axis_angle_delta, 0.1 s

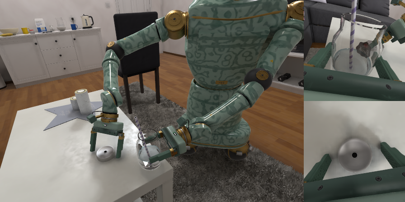R 624 -478 478, 49 -7 -87, -13 -99 0, 110. L 633 -296 521, 51 -85 -14, -86 -51 -1, 87. Camera 1059 -163 944, -86 -22 -46, -21 97 -6

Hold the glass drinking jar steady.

right position: 0.0 0.0 0.0; rotation: -0.24 -0.92 -0.32 0.1
left position: 0.0 0.0 0.1; rotation: -0.87 -0.50 0.02 0.1; gripper: 10.5
